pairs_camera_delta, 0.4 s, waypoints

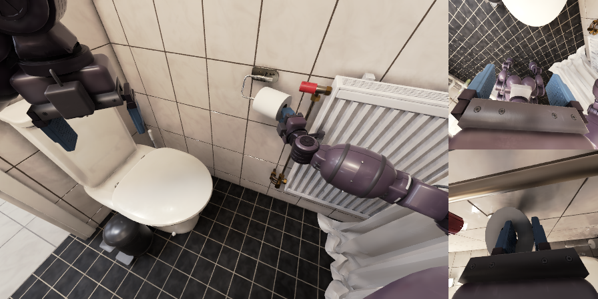R 225 -126 640, -9 -73 67, 1 68 74, 31. L -195 -33 284, 0 68 74, 92 -28 26, 94. Camera 691, 0 -68 -73

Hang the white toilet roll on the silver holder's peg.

R: position x=-27 y=-25 z=+25 rotation rx=-0.5 ry=-9.8 rz=-10.1 grip=-31 | L: position x=+0 y=-1 z=-1
